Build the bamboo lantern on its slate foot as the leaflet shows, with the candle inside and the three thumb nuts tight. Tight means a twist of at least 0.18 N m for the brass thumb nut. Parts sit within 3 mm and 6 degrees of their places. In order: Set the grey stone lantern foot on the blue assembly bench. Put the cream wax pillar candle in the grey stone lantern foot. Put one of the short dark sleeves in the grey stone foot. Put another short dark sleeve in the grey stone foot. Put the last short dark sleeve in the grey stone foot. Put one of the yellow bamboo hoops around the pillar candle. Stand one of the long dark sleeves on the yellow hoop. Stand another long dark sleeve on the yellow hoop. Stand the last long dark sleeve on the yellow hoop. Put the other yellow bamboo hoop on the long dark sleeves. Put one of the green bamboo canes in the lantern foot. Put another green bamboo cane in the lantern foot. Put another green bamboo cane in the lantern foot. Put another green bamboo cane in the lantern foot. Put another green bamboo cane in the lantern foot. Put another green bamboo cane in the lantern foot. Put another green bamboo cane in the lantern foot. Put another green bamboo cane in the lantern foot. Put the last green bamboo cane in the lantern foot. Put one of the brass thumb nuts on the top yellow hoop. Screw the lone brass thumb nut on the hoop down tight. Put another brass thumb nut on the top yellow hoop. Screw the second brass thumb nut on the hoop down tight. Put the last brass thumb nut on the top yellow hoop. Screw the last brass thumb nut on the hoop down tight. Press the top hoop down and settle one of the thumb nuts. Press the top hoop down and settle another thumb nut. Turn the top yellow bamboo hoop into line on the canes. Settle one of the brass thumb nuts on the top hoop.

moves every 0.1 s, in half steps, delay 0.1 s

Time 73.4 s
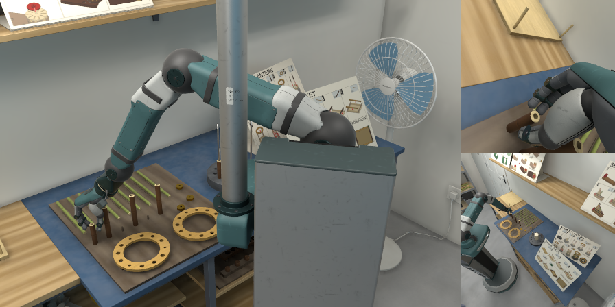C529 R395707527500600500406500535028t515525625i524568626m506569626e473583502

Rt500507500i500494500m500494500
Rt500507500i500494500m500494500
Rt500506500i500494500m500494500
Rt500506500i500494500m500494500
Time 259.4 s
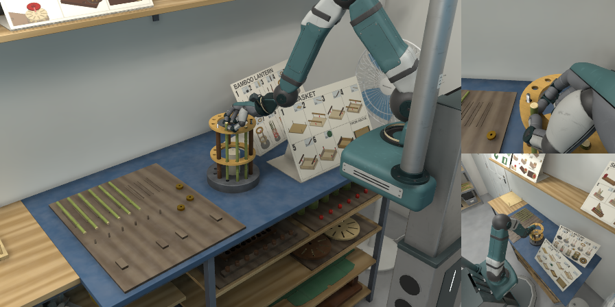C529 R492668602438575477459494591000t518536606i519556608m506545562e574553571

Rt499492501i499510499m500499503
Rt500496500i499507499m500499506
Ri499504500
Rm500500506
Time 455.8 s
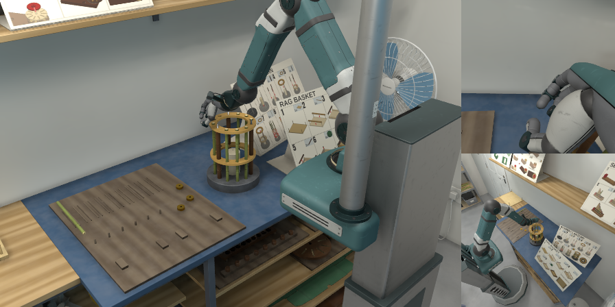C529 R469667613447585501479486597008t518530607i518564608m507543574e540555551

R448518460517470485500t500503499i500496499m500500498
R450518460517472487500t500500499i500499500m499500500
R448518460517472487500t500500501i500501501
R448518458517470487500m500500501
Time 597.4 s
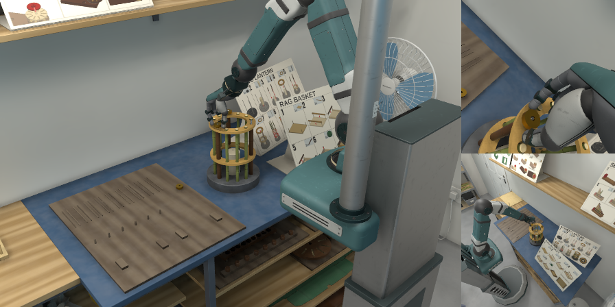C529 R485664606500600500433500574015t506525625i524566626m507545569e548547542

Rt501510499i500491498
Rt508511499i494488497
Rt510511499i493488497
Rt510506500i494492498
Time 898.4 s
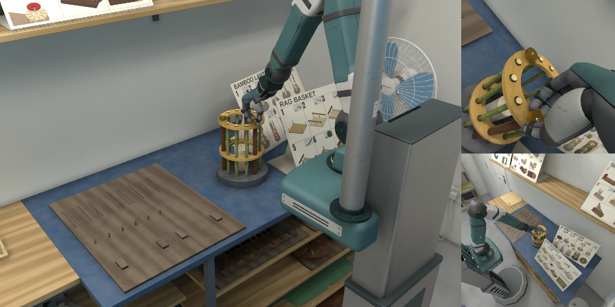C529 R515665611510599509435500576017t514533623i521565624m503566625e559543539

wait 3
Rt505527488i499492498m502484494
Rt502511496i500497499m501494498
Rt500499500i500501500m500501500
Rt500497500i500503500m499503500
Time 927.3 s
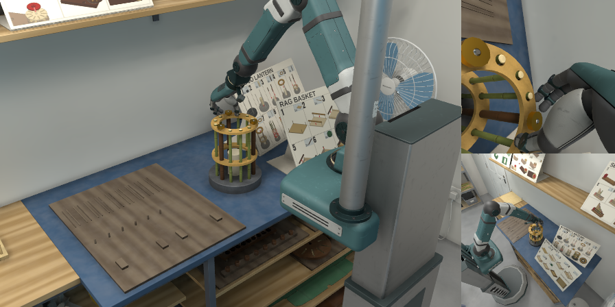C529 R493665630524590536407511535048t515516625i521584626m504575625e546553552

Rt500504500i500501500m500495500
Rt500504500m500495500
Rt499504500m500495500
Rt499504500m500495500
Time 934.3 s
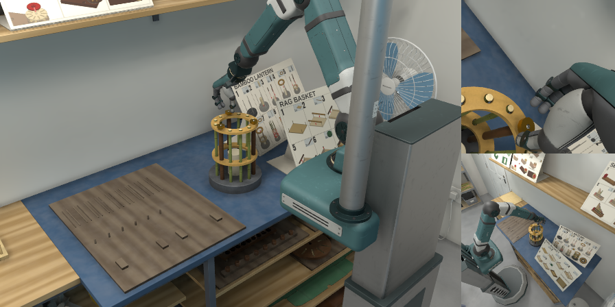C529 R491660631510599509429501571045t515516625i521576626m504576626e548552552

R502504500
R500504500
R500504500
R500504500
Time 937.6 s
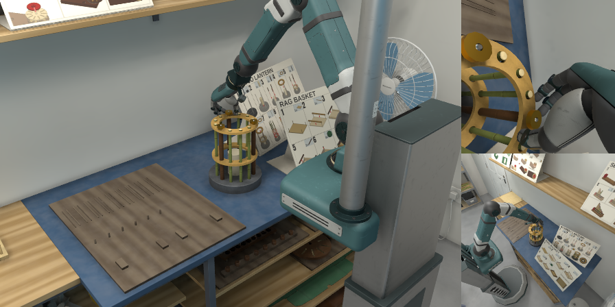C529 R493665630525589538407511534038t515522624i521583626m504567625e546553552

Rm500495500
Rt500501500i500499500m500499499
Rt501508499i500495500m500498499
Rt501514497i500492499m500496497
Rt501515497i500490499m500495498
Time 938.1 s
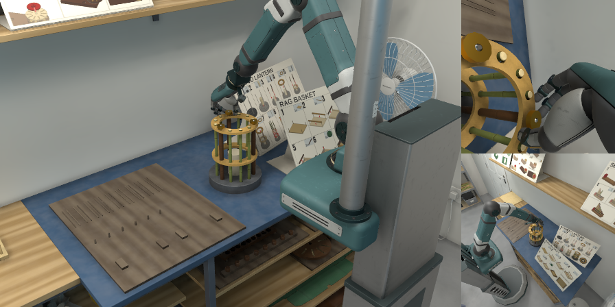C529 R493665630525589538406511534033t516525624i521581626m504565625e546553552

hold
Rt500510498i500490499m500494499
hold
Rm501493498
hold
Rt500510497
hold
Rt500514496i500488498m500492497
Rt501526490i500480496m500488495
Rt502531487i499475495m500486494
Rt502532486i499475494m500485494
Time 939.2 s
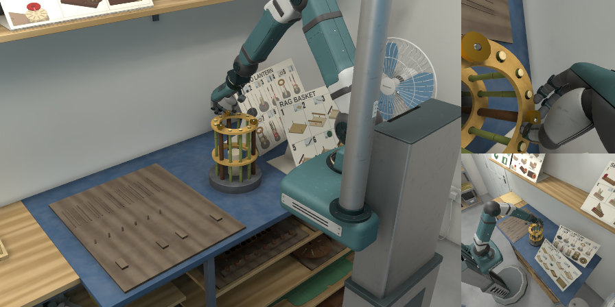C529 R493665631524589538407511534025t517531623i521579625m504563625e546553552

R500502498t502532486i500475494
Rt501532485i501480495m501484493
Rt501534484m502482492
hold
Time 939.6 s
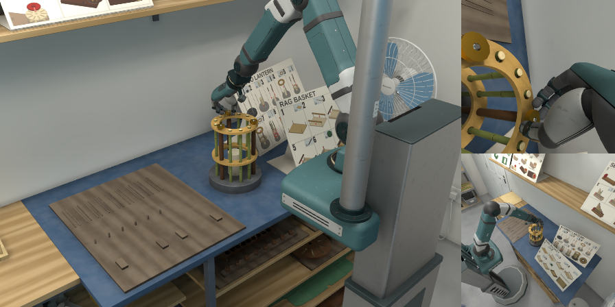C529 R493665631524589538407510534021t518531623i519572624m504562626e546553552

hold
R502504500496504500500
R500504500492508502500
R500504500490514504500t500534484
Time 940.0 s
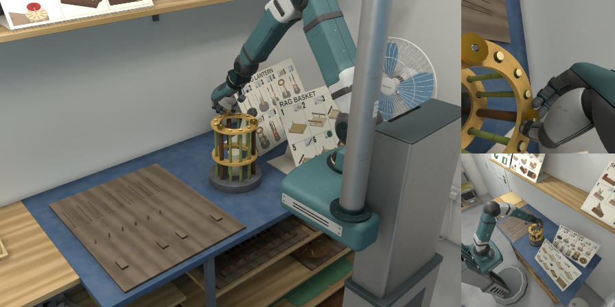C529 R493665631524590537407510536021t518531623i519572624m506563626e546553552

R500504500488518507500
R500504502486522509500
R500504502486524511500
R500504502487526513500
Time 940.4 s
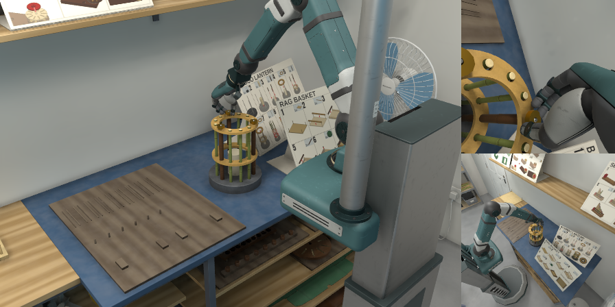C529 R493665631522594526412507548021t515531624i520571624m506563626e546553553

R500504502487526513500i501485496m499481491
R500504500489524513500
R498504500491524512500
R498504500491522512500
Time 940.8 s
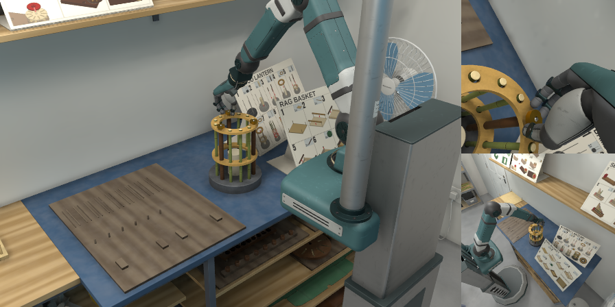C529 R493665631516598515422503562020t512531623i521569624m503563626e547553554

R498504500491520512500
R498504500492518510500t508535484i500488497
R498504500494514508500
R498504500496510504500t510535484
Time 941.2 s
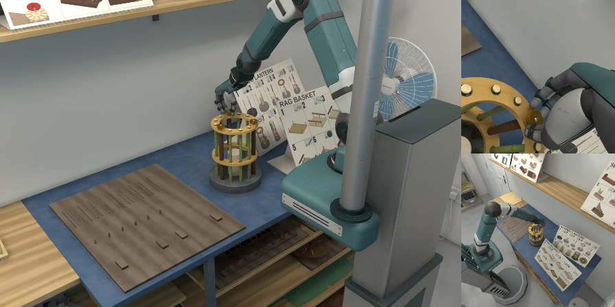C529 R493665631509599509431500572019t510531623i522568624m503563625e547553554

hold
R498506500498502500500t512535483m502480491
hold
R498500500500500500500
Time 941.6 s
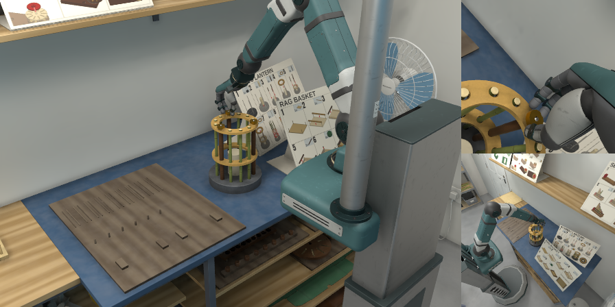C529 R493665631508599508433499574019t510531623i522567624m503563626e547553554

hold
hold
Rt512535483i498490497
Rt511531487i499491498m501484493
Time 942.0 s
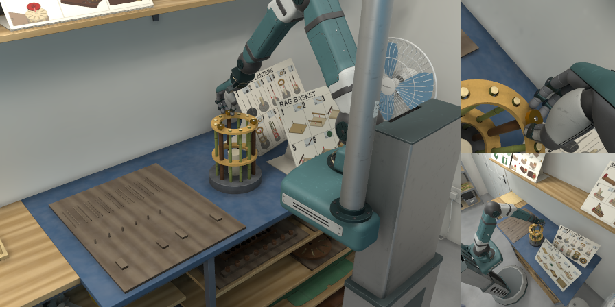C529 R493665631508599508433499574019t511531623i522567624m503563626e547553554

Rt504514496i500496499m501492497
Rt499499500i501501500m500501500
Rt499497500i501503500m500503500
Rt500496500i501506501m500505500
Rt503487500i500512501m500513499
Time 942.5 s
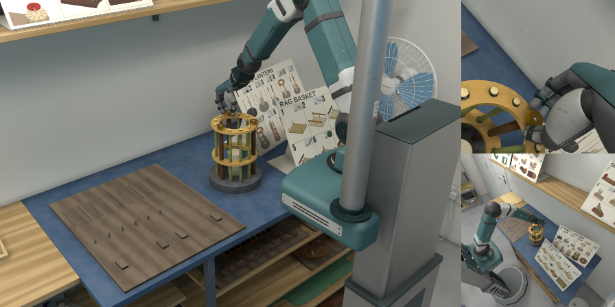C529 R493665631508599508433499574023t510529624i522568624m503565626e547553554

Rt504486500i499508500
Rt504491500i499502500m500507499
Rt502498500i499499500
Rm501499500
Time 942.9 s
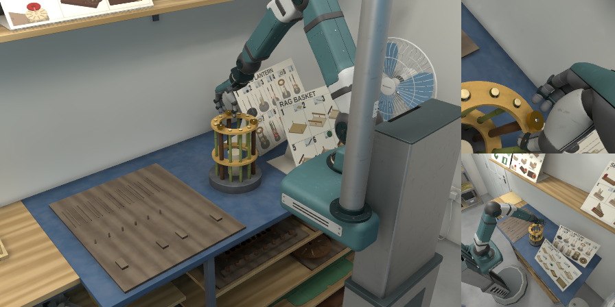C529 R493665631508599508433499574046t514516624i521577625m503577625e547553554

hold
hold
R500484500
R502464496498500500500t500499500i500501500m500502500
R507446486498502500500
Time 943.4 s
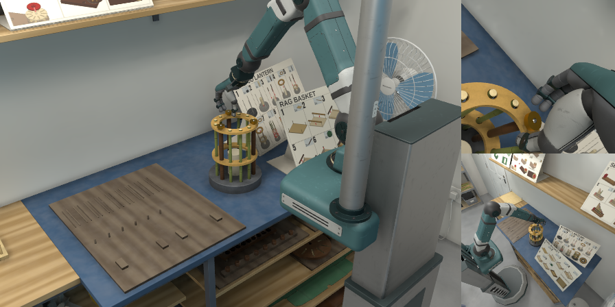C529 R493662631508599508433499574044t515517624i521576625m504576625e548552553

R517438471498504502500t501495500i500505500m500505500
R534438446496506504500
R546442424494508504500t500494500i500506500m500505500
R554444413494510506500t500495500i500505500m500505500
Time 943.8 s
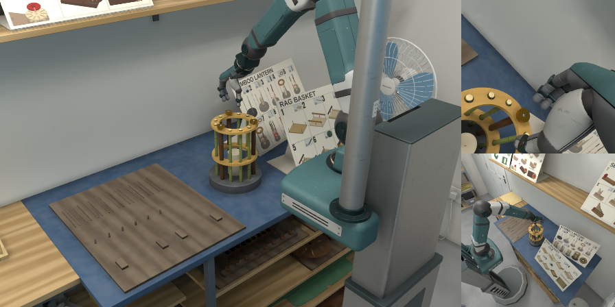C529 R498650622506600506436500576053t515513624i521581625m504581625e554546543

R552446413494510506500t500495500i500505500m500505500
R548452422494510504500t500495500i500505500m500505500
R543458430494508504500t500495500i500504500m500504500
R532466446494506502500i500503500m500503500
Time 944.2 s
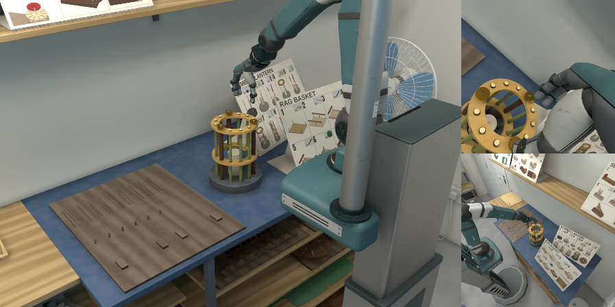C529 R508639605501600502441499581065t515507624i521587625m504587625e567539524

R522476463496504502500
R511490483
hold
hold
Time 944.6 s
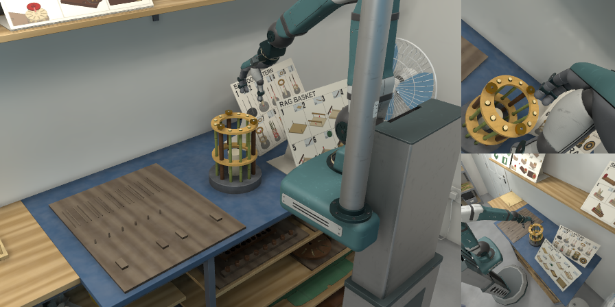C529 R512635598500600501443499582069t515504624i521589625m504589625e575538513

R500500500
hold
hold
hold
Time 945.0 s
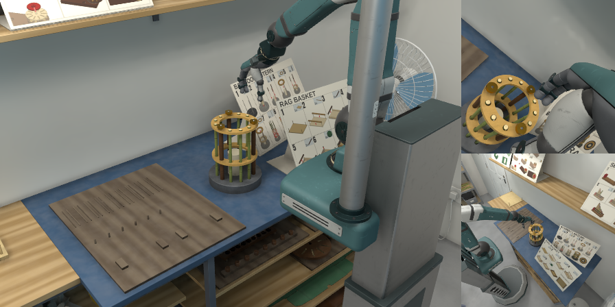C529 R512635598500600500443500582069t515504624i521589625m504589625e575538513

hold
hold
hold
hold
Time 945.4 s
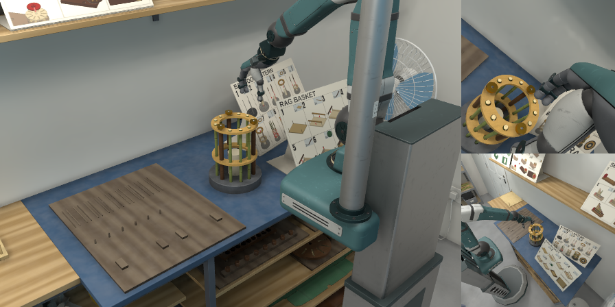C529 R512635598500600500443500582069t515504624i521589625m504589625e575538513

hold
hold
hold
hold
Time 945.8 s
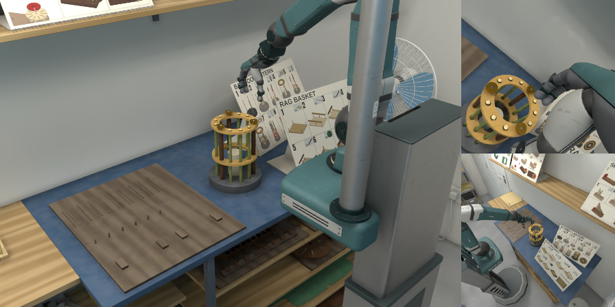C529 R512635598500600500443500582069t515504624i521589625m504589625e575538513

done
